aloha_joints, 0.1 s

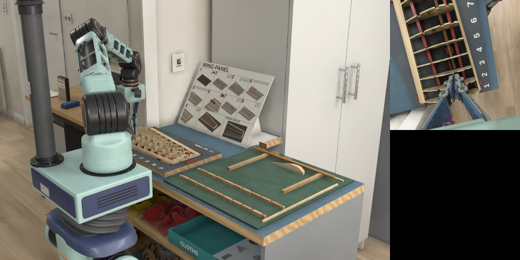R joints -69 61 -36 66 35 64 -58, 433 488 63, 0 -1 -100, -100 0 0, 2. Torso joints 430. Base. Camera -592 -1081 701, 62 72 -33, 76 -65 -1
[-1.202, 1.070, -0.630, 1.144, 0.611, 1.111, -1.014, 0.01, 0.430, 0.000, 0.000, 0.000]

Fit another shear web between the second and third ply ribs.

[-1.197, 1.079, -0.623, 1.144, 0.612, 1.100, -1.019, 0.00, 0.430, 0.000, 0.000, 0.000]
